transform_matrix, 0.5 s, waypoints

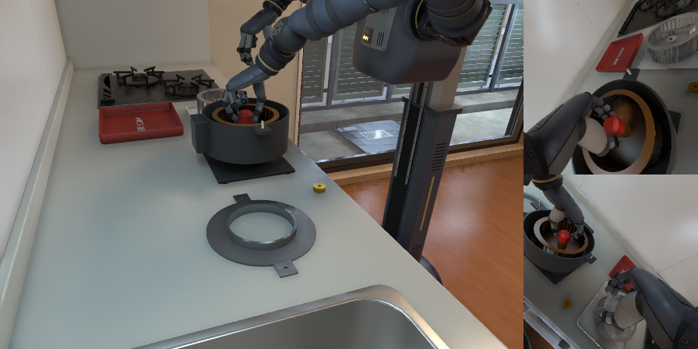R 418 -124 205, 0 0 -100, 98 22 0, 33, tips 15 23 124, 24 70 125, 7 71 126, -10 40 66, -22 39 60. L 519 100 124, -1 0 -100, -79 61 1, 29, tips 14 -25 124, 23 -70 125, 5 -68 125, -10 -43 56, -22 -42 51. Base. Camera 785 979 454, -29 -83 -47, -95 32 2
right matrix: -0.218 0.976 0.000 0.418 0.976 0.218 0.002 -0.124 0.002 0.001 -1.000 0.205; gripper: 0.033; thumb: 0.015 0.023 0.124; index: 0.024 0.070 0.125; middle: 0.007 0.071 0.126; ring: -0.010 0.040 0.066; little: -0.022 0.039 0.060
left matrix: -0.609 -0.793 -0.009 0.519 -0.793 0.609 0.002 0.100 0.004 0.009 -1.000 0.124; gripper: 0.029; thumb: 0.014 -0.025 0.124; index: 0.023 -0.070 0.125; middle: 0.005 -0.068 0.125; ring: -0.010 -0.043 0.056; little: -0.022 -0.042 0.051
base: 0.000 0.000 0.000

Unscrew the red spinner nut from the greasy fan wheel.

right matrix: -0.218 0.976 0.002 0.417 0.976 0.218 0.003 -0.125 0.002 0.002 -1.000 0.205; middle: 0.007 0.070 0.126; ring: -0.010 0.040 0.065; little: -0.021 0.040 0.059
left matrix: 0.222 -0.975 -0.001 0.519 -0.975 -0.222 -0.002 0.099 0.002 0.001 -1.000 0.126; gripper: 0.015; thumb: 0.018 -0.047 0.117; index: 0.022 -0.058 0.122; middle: 0.005 -0.057 0.121; ring: -0.010 -0.044 0.055
